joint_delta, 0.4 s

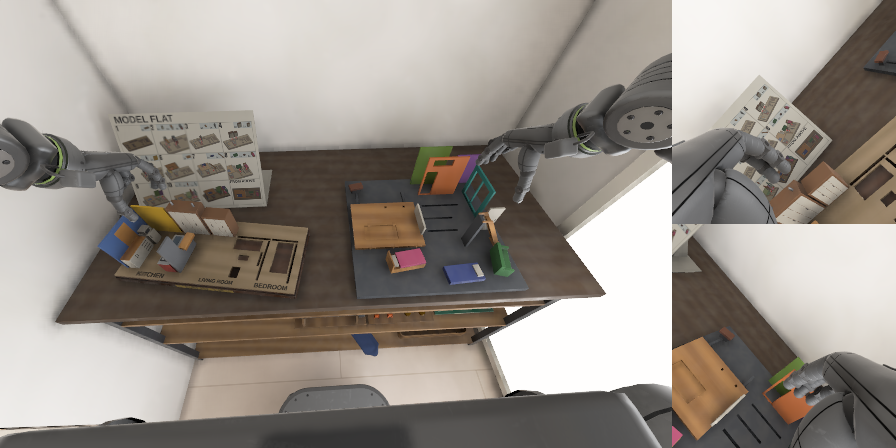R joints 136 84 -120 127 83 -69 35, 442 -310 348, 0 0 -100, 98 17 0, 81, tips 12 -11 103, 18 89 104, 4 90 105, -11 90 102, -23 88 86. L joints 112 86 -98 128 79 -69 36, 443 309 329, -1 0 -100, -99 17 1, 62, tips 13 -2 104, 20 -76 105, 5 -76 105, -8 -34 55, -18 -33 50. Torso joints 758. Base. Camera 127 -4 641, 61 -3 -79, -6 -100 0

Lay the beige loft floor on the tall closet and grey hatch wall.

R500499500500500500501500t500500500i500500500m500500500r500500500l500500500 L500501500500500501499499t500499500i500500500m500500500l500500500 B500500551
